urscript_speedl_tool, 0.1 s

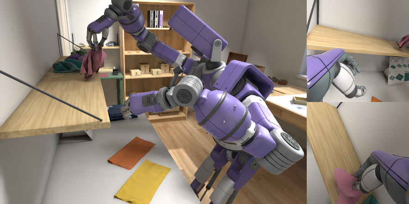R -243 101 970, -22 95 23, -72 0 -69, 0, tips 13 35 125, 22 50 125, 1 51 126, -13 47 122. L -51 271 687, -22 63 74, 97 5 24, 38, tips 15 -20 124, 21 -73 125, 4 -73 125, -13 -74 122. Base. Camera 1460, 1 33 94, 100 -2 0

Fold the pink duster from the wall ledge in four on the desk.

speedl(in_tool([0.076, -0.036, 0.011, 0.13, 0.27, 0.51]), a=5) # right
rq_move(254) # right
set_thumb([0.000, 0.000, 0.000]) # right
set_index([0.000, 0.000, 0.000]) # right
set_middle([0.000, 0.000, 0.000]) # right
set_ring([0.000, 0.000, 0.000]) # right
speedl(in_tool([-0.066, 0.025, 0.070, 0.01, 0.43, -0.02]), a=5) # left
rq_move(155) # left
set_thumb([0.000, 0.000, 0.000]) # left
set_index([0.000, 0.000, 0.000]) # left
set_middle([0.000, 0.000, 0.000]) # left
set_ring([0.000, 0.000, 0.000]) # left
set_base([0.000, 0.000, 0.00])
